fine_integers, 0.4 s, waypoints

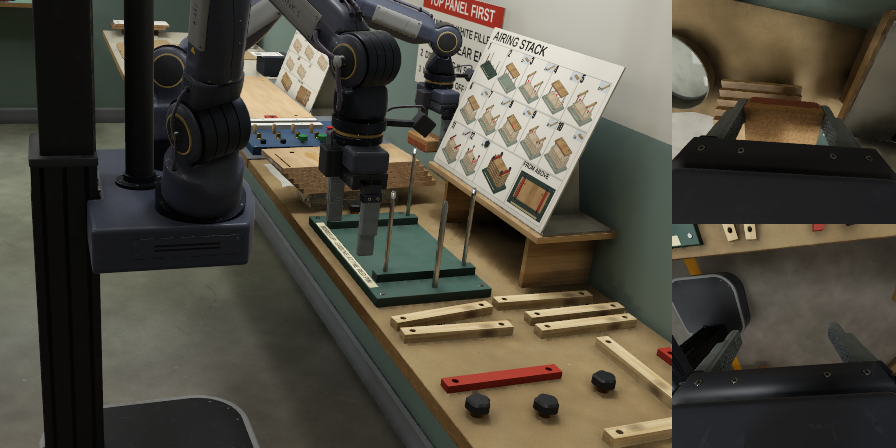R 186 -567 215, -1 0 -100, 0 -100 0, 110. L 625 88 143, -1 0 -100, 8 -100 0, 89. Base. Camera -183 -1499 606, 33 87 -36, 94 -32 8
18627,-56721,21488,-31398,-12,101,11000,62549,8787,14257,31388,1324,-107,8909,0,0,0

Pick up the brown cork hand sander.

18109,-56768,21560,-31396,0,6,11000,62107,8734,14628,31388,1319,-7,7935,-8768,-430,0
